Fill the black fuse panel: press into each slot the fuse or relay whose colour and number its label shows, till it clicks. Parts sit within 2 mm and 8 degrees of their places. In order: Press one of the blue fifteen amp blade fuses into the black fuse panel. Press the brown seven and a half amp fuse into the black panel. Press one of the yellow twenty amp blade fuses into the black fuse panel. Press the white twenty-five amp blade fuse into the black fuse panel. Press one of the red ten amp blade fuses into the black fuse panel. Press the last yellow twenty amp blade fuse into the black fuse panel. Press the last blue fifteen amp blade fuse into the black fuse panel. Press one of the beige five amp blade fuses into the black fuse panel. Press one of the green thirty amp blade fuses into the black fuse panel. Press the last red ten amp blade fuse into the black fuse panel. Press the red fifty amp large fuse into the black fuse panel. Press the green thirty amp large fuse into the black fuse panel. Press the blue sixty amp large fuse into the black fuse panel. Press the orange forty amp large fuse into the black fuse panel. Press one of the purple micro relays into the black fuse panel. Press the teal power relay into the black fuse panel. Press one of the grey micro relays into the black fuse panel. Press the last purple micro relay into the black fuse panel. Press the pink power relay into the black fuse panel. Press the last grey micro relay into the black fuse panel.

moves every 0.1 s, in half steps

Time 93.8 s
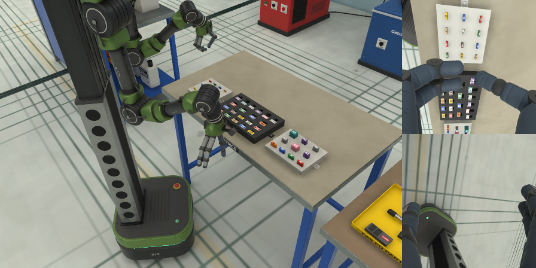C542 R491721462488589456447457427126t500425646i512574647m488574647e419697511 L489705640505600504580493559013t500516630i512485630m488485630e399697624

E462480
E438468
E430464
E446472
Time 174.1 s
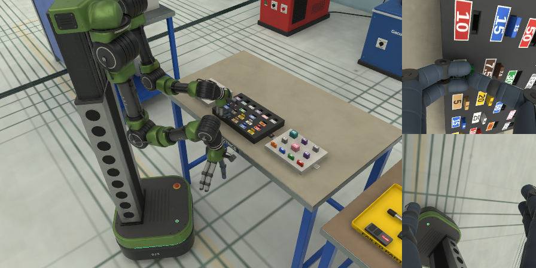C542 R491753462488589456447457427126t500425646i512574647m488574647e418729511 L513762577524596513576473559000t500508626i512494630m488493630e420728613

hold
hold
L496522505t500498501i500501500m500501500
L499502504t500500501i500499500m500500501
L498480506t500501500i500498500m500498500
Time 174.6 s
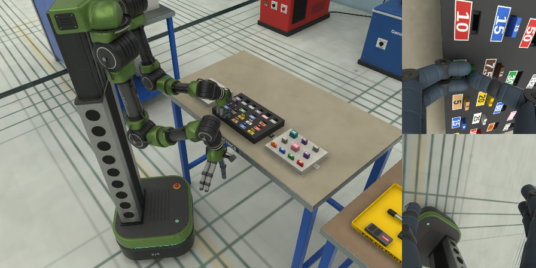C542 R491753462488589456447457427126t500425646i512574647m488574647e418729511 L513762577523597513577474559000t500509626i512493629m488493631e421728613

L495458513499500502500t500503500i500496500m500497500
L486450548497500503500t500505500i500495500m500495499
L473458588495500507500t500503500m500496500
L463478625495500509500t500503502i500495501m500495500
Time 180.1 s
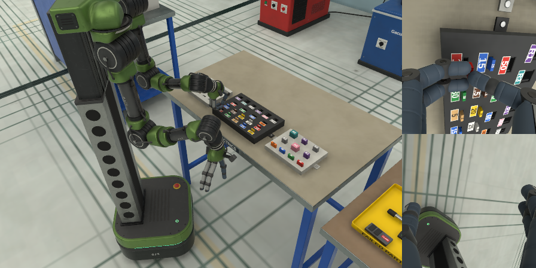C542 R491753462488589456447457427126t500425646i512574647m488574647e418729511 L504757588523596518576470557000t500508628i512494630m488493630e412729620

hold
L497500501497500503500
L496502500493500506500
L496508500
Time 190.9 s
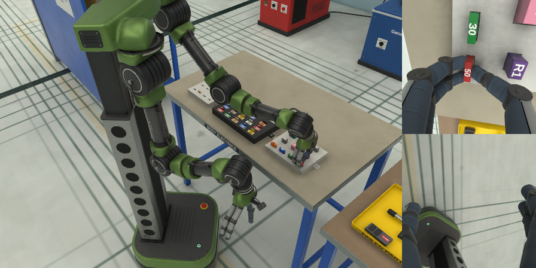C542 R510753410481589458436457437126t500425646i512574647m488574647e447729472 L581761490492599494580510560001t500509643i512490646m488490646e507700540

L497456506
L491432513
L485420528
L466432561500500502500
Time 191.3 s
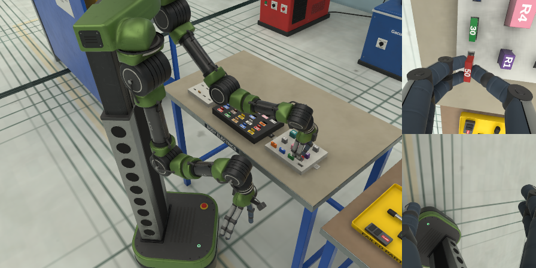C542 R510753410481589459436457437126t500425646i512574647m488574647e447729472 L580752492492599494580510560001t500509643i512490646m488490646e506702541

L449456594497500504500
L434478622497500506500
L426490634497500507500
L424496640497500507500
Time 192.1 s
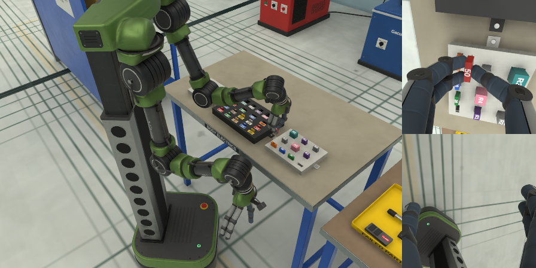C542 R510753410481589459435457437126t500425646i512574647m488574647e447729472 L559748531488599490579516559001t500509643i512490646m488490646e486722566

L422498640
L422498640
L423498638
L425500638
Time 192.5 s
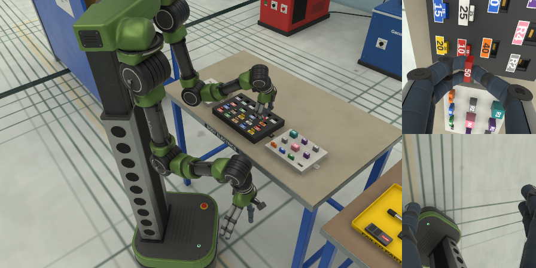C542 R510753411481589458435457437126t500425646i512574647m488574647e447729472 L549748549488599490579516559001t500509643i512490646m488490646e472727577

L425500638
L425500638
L423500636
L423500636
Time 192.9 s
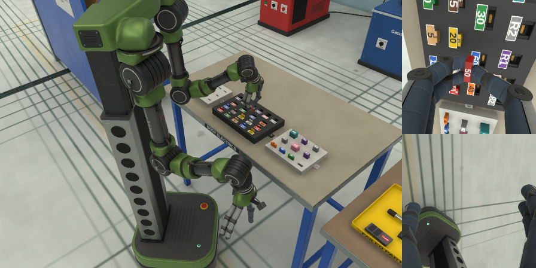C542 R510753411481589458436457437126t500425646i512574647m488574647e447729472 L537748573488599490579516559001t500509643i512490646m488490646e457729585

L423498636
L423500636
L427506629
L442524599
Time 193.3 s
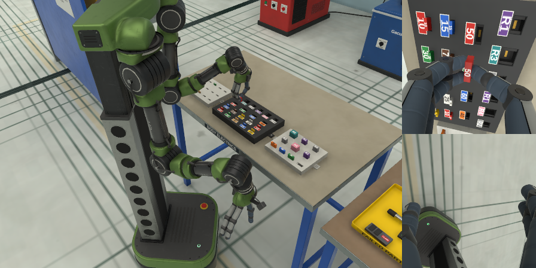C542 R510753411481589458435457437126t500425646i512574647m488574647e447729472 L526748594488599490579516559001t500509643i512490646m488490646e443728584

L464540562
L482538529
hold
hold
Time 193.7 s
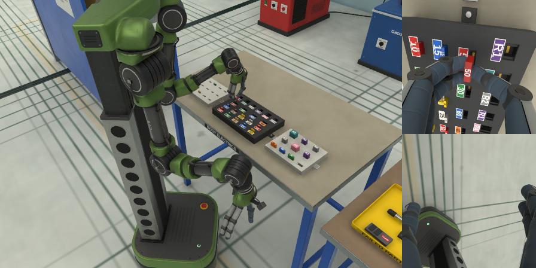C542 R510753411481589458436457437126t500425646i512574647m488574647e447729472 L523753600487599490579516559001t500509643i512490646m488490646e437727582

Lt500465475
L498500502
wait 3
L496500501
L496506501
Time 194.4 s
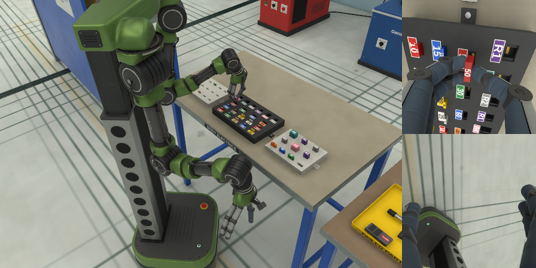C542 R510753411481589458436456437126t500425646i512574647m488574647e447729472 L523754600487599491579516559001t500509643i512490646m488490646e436727582

L496514501
L498524500
L496532499
L496536499
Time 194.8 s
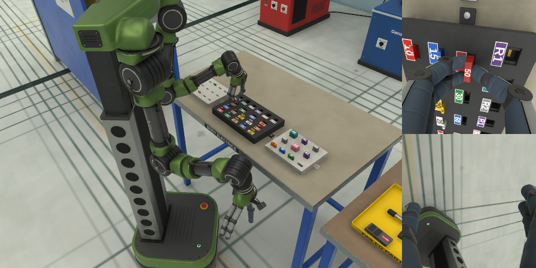C542 R510753411481589458436457437126t500425646i512574647m488574647e447729472 L523757600487599491579516559001t500509643i512490646m488490646e435727582

L494538499
L494538499t500466476i500533478m500533478
L492538500502500500500
L492534500t500464473i500532480m500532480
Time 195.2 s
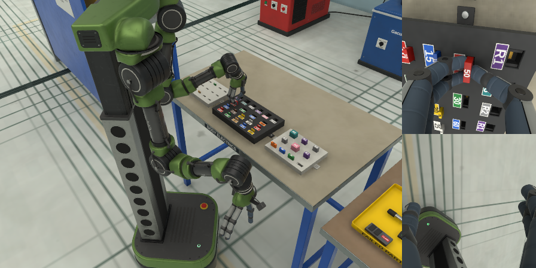C542 R510753410481589459435457437126t500425646i512574647m488574647e447729472 L523759600489599492579514559001t500508642i512490646m488490645e434726581

L492534500500500502500
hold
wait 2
L494522501t500481489i500518492m500518492
L494512501t500501500i500501500m500501500
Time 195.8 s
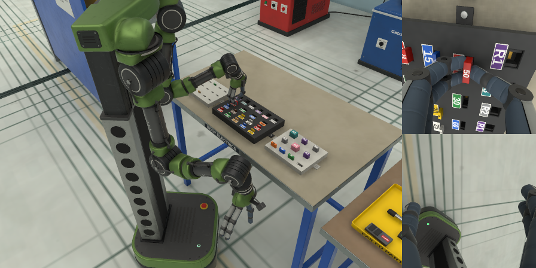C542 R510753410481589459435457437126t500425646i512574647m488574647e447729472 L523759600489599492579514559001t500508642i512489645m488489645e433727581

L496504501t500501500i500499500m500499500
L498496502t500503500i500498500m500498500
L498474502t500503501i500498500m500498500
L501452496
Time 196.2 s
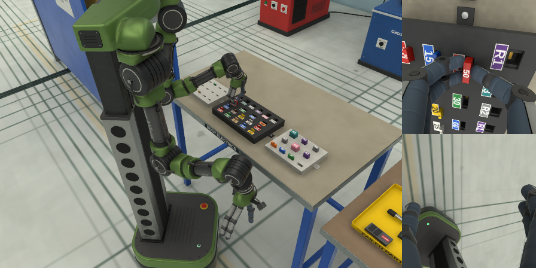C542 R510753411481589458436456437126t500425646i512574647m488574647e447729472 L523759600488599491579515559007t500511642i512486646m488486646e434727581

L514442468500500498500i500499500m500499500
L533446435503500496500i500498500m500498500
L549466401503500496500t500503501i500498500m500498500
L561482381503500496500t500505502i500498500m500498500
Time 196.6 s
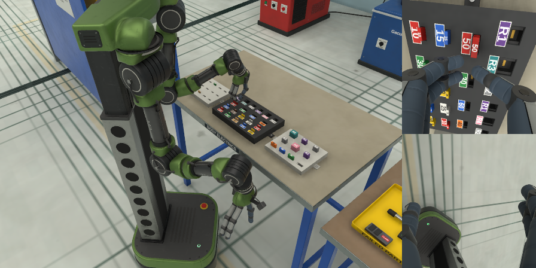C542 R510753411481589458435457437126t500425646i512574647m488574647e447729472 L527751592489599492579513560010t500512643i512485646m488485646e440728585

L566496368503500496500t500505503i500498501m500498501
L567500364503500496500t500504502
L567502362501500496500
L567502362
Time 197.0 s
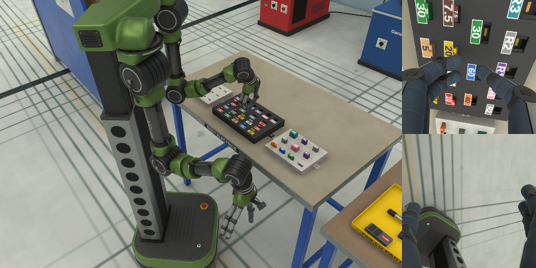C542 R510753411481589458436456437126t500425646i512574647m488574647e447729472 L537751572491599494579511560018t500518645i512483647m488483647e453729586

L567502362t500501500
L569502362
L569502362
L569502362
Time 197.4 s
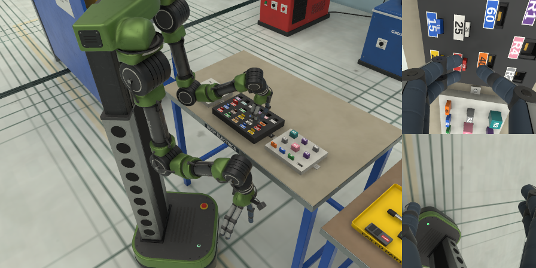C542 R510753411481589458436456437126t500425646i512574647m488574647e447729472 L548751551491599494580510560019t500518645i512483647m488483647e468728579

L567502362
L567502362
L567502362
L569502364
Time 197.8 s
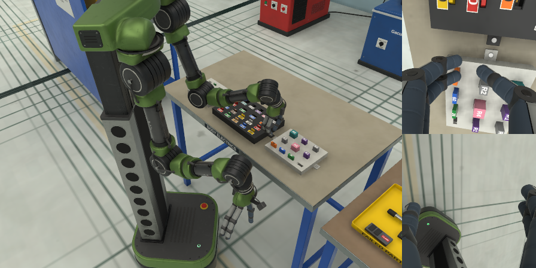C542 R510753411481589458436456437126t500425646i512574647m488574647e447729472 L559752529491599494580511560019t500519645i512483647m488483647e482724567

L569502364
L568504368
L559516381
L549530401
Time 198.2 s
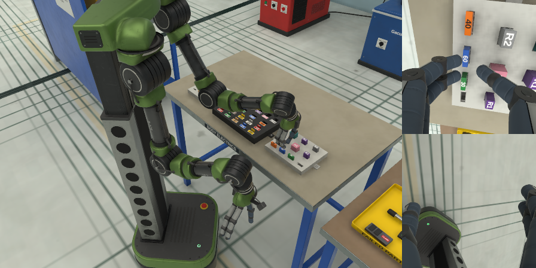C542 R510753410481589458436457437126t500425646i512574647m488574647e447729472 L569753508491599494579511560019t500519645i512483647m488483647e494715554

L531544435
L517550467
L504540489
hold
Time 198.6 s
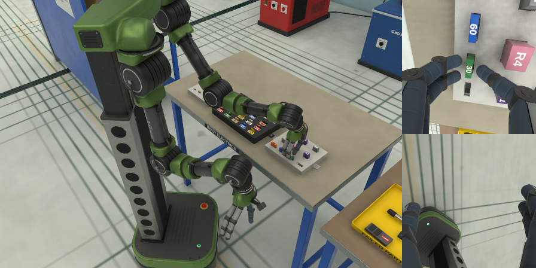C542 R510753410481589458436457437126t500425646i512574647m488574647e447729472 L573760500491599494579511560019t500519645i512483647m488483647e499710548

hold
hold
hold
hold
Lt500496500i500505500m500505500
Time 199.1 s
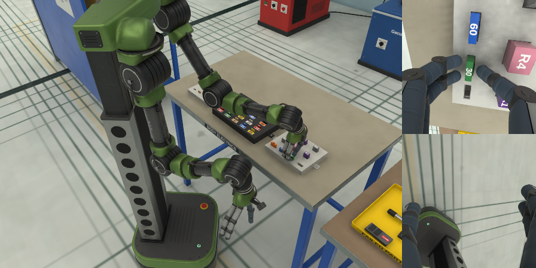C542 R510753410481589459436457437126t500425646i512574647m488574647e447729472 L573761500491599494580511560019t500518645i512483647m488483647e498711548

L499500504
Lt500496500i500505500m500505500
Lt500496500i500506500m500506500
Lt500496501i500505500m500505500
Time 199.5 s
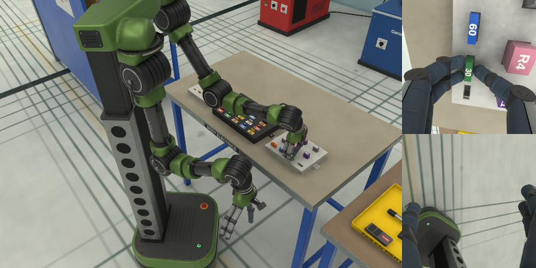C542 R510753410481589458436457437126t500425646i512574647m488574647e447729472 L574761500491599494580511560008t500514645i512488647m488488647e498711549

Lt500496501i500506500m500506500
Lt500493497i500507497m500507497
Lt500477486i500519490m500519490
Lt500465473i500529481m500530481
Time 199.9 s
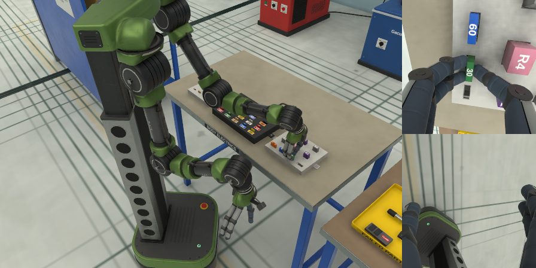C542 R510753410481589458436457437126t500425646i512574647m488574647e447729472 L573761500491599494580511560003t500511645i512491647m488491647e498711549

Lt500462470i500532479m500532479
L497486504t500464472i500533479m500533479
L499468504t500465474
L497444507
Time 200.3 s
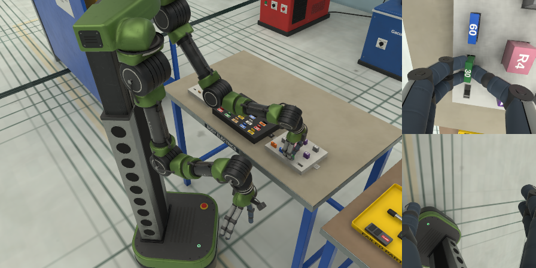C542 R510753410481589458436457437126t500425646i512574647m488574647e447729472 L573760500491599494580511560001t500509643i512491646m488491646e498711549

L493426515
L480426539
L464442573498500502500
L450464604497500504500
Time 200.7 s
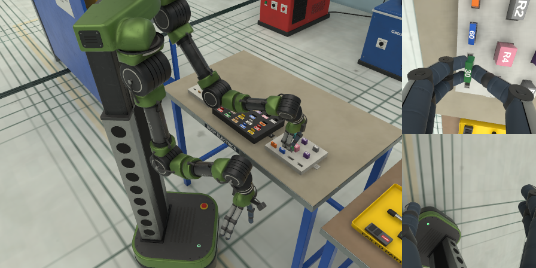C542 R510753410481589459436457437126t500425646i512574647m488574647e447729472 L571750504492599493580511560001t500509643i512491646m488491646e497712551

L440482625497500506500
L436492634497500506500
L433498636497500507500
L433498636
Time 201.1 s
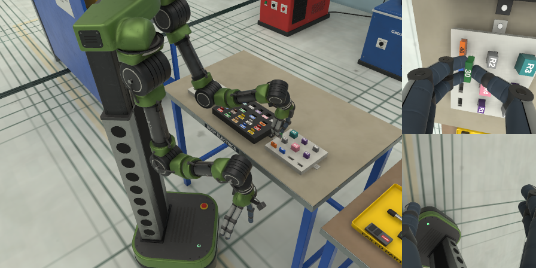C542 R510753411481589458436457437126t500425646i512574647m488574647e447729472 L562748524489599491579514559001t500509643i512491646m488491646e488721563

L433498636
L433498636
L433500636
L431500636t500466475m500534478
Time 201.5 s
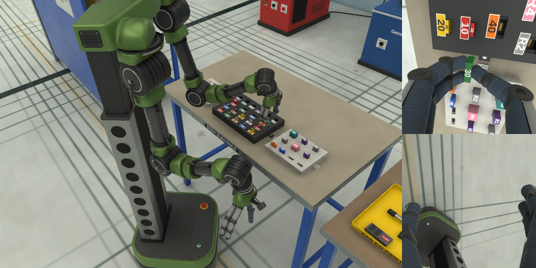C542 R510753411481589459435457437126t500425646i512574647m488574647e447729472 L553747544488599490579516559001t500509643i512491646m488491646e476726575

L431500636
L433498636
L433498636
L433500636
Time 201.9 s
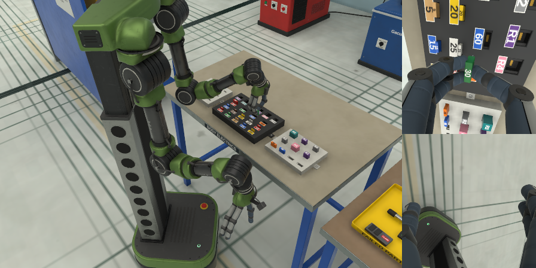C542 R510753411481589458435457437126t500425646i512574647m488574647e447729472 L543748566487599490579516559001t500509643i512491646m488491646e462729583

L434504634
L442516611
L459534576
L476538540
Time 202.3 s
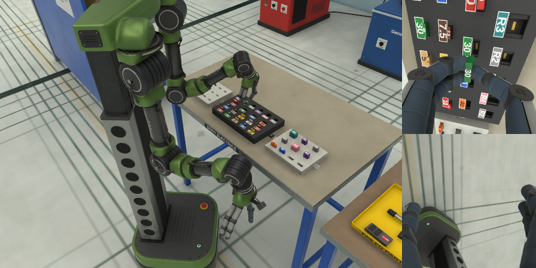C542 R510753411481589458435457437126t500425646i512574647m488574647e447729472 L534750584487599490579516559001t500509643i512491646m488491646e450729585

L490530519
hold
hold
hold
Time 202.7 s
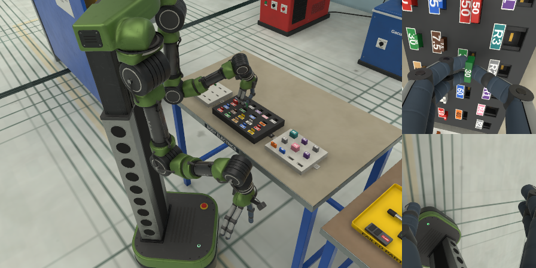C542 R510753411481589458436456437126t500425646i512574647m488574647e447729472 L533753586487599491579516559001t500509643i512491646m488491646e447729585

Lt500466476i500534478
hold
L498500500498500502500
L498500500495500503500
L498504500495500505500
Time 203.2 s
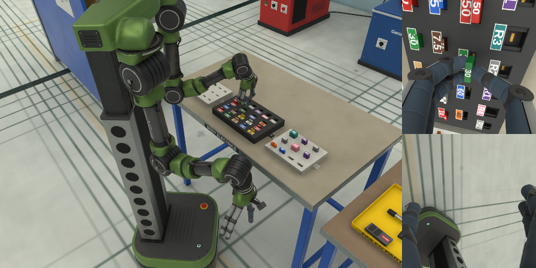C542 R510753411481589458436457437126t500425646i512574647m488574647e447729472 L533754586486599490579517559001t500509643i512491646m488491646e447729585

L498510500
L496518499
L496526499
L494534501
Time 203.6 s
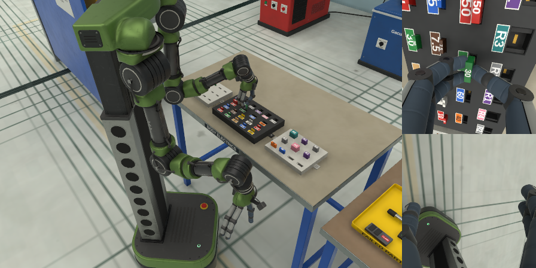C542 R510753411481589458436457437126t500425646i512574647m488574647e447729472 L533756586485598489579519559001t500509643i512491646m488491646e447729585

L494540501
L494540501t500466477m500535477
L492540500
L492538500t500465474i500533480m500533479
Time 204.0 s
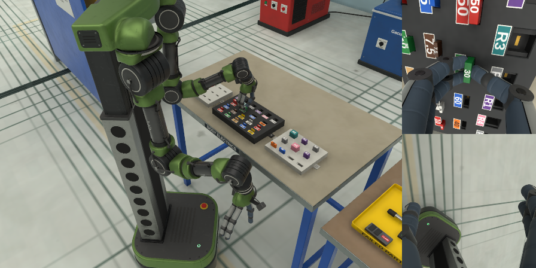C542 R510753410481589459435457437126t500425646i512574647m488574647e447729472 L533759586486598489579518559001t500509642i512491646m488491646e445729585

L492534500
hold
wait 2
L494522501t500481490i500518492m500518492
L494512499t500501500i500501500m500501500
